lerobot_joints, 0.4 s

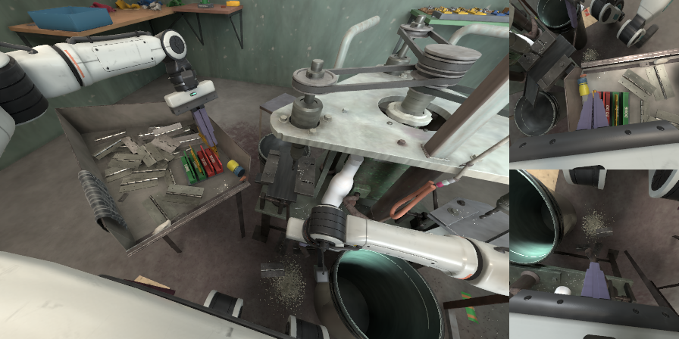R joints 59 28 -92 113 -136 85 88, 389 -74 504, 24 0 -97, 0 100 0, 0. L joints 99 42 -103 64 117 -87 -107, 549 270 709, -11 -28 -95, -80 59 -8, 1. Torso joints 110. Head 15 48. Camera 146 20 1077, 65 17 -74, 26 -97 0
{"right_j1.pos": 59.4, "right_j2.pos": 28.2, "right_j3.pos": -92.5, "right_j4.pos": 113.1, "right_j5.pos": -135.6, "right_j6.pos": 84.9, "right_j7.pos": 88.2, "right_grip.pos": 0, "left_j1.pos": 99.2, "left_j2.pos": 42.0, "left_j3.pos": -103.1, "left_j4.pos": 64.4, "left_j5.pos": 117.0, "left_j6.pos": -86.9, "left_j7.pos": -106.9, "left_grip.pos": 1, "t1.pos": 109.9, "pan.pos": 15.0, "tilt.pos": 48.0}

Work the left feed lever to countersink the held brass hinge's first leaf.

{"right_j1.pos": 59.2, "right_j2.pos": 28.2, "right_j3.pos": -92.6, "right_j4.pos": 112.9, "right_j5.pos": -135.8, "right_j6.pos": 84.7, "right_j7.pos": 88.2, "right_grip.pos": 0, "left_j1.pos": 101.0, "left_j2.pos": 40.4, "left_j3.pos": -105.4, "left_j4.pos": 67.9, "left_j5.pos": 122.9, "left_j6.pos": -83.5, "left_j7.pos": -70.2, "left_grip.pos": 0, "t1.pos": 112.2, "pan.pos": 14.9, "tilt.pos": 47.9}
